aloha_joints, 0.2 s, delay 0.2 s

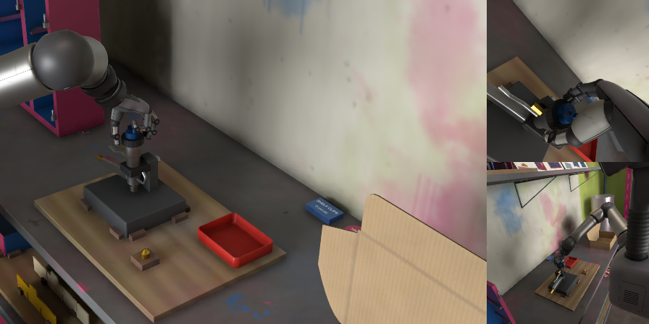R joints 133 46 38 122 64 52 -92, 490 -137 189, -1 0 -100, 100 -8 -1, 55, tips 13 5 104, 20 73 105, 5 73 105, -9 34 55. Torso joints 825. Base. Camera -291 -1358 1003, 57 64 -51, 76 -64 4
[2.317, 0.804, 0.669, 2.138, 1.121, 0.905, -1.607, 0.68, 0.013, 0.005, 0.104, 0.020, 0.073, 0.105, 0.005, 0.073, 0.105, -0.009, 0.034, 0.055, 0.825, 0.000, 0.000, 0.000]

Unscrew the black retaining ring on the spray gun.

[2.183, 0.482, 0.802, 1.908, 1.474, 1.445, -0.790, 0.69, 0.013, 0.005, 0.104, 0.020, 0.073, 0.105, 0.005, 0.073, 0.105, -0.009, 0.034, 0.055, 0.825, 0.000, 0.000, 0.000]
